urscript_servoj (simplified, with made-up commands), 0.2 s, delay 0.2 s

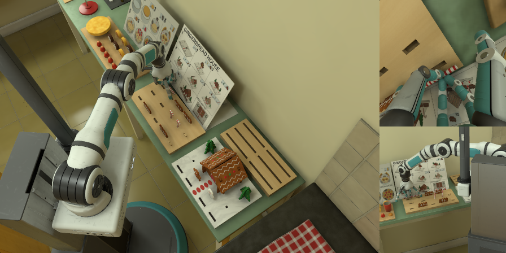R joints -82 83 41 -4 52 47, 170 721 34, 7 5 -100, 78 62 9, 6, tips 0 -10 144, 94 -31 142, 7 9 144, -7 9 144, -95 -31 142. Torso joints 865. Base. Camera 463 -302 1370, -9 50 -86, 99 9 -6
servoj([-1.4390, 1.4530, 0.7231, -0.0761, 0.9026, 0.8176])
rq_move(246)
set_thumb([0.000, -0.010, 0.144])
set_index([0.094, -0.031, 0.142])
set_middle([0.007, 0.009, 0.144])
set_ring([-0.007, 0.009, 0.144])
set_little([-0.095, -0.031, 0.142])
set_torso([0.865])
set_base([0.000, 0.000, 0.0000])

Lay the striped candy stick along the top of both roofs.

servoj([-1.4634, 1.3792, 0.8735, -0.0832, 0.8282, 0.8505])
rq_move(247)
set_index([0.096, -0.031, 0.142])
set_middle([0.006, 0.008, 0.144])
set_little([-0.096, -0.031, 0.142])
set_base([0.000, 0.000, 0.0001])
